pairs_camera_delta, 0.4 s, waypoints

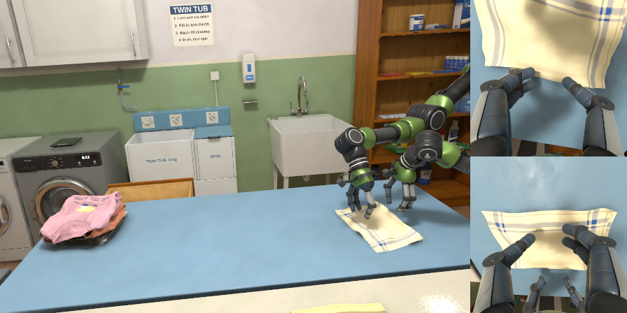R 421 180 1115, 11 94 31, -26 -28 92, 42, tips 0 -30 146, 12 29 147, -12 29 147. L 549 162 1146, -9 96 27, -26 -28 92, 42, tips 0 30 146, 12 -29 146, -12 -29 146. Base. Camera 1458, -6 -95 -31

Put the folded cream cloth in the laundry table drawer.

R: position x=+3 y=+27 z=+8 rotation rx=+0.4 ry=+0.0 rz=+0.8 grip=+1 thumb thumb_x=+0 thumb_y=+0 thumb_z=+0 index index_x=+0 index_y=+0 index_z=+0 middle middle_x=+0 middle_y=+0 middle_z=+0 | L: position x=+2 y=+27 z=+8 rotation rx=-0.8 ry=+0.5 rz=+0.3 grip=+1 thumb thumb_x=+0 thumb_y=+0 thumb_z=-1 index index_x=+0 index_y=+0 index_z=+0 middle middle_x=+0 middle_y=+0 middle_z=+0 | base forward=+0 left=+0 turn_left=+0.0
